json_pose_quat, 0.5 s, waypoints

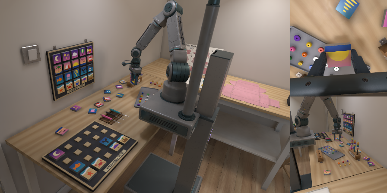R 418 -128 926, 0 0 -100, 83 -55 0, 49. Base. Camera -259 1006 1536, 40 -78 -48, -86 -50 9
{"arm": {"position": [0.418, -0.128, 0.926], "rotation": [0.002, 0.881, 0.473, -0.001], "gripper": 0.049}, "base": [0.000, 0.000, 0.000]}

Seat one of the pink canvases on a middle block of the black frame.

{"arm": {"position": [0.388, 0.043, 0.916], "rotation": [0.000, 0.694, 0.720, 0.002], "gripper": 0.043}}
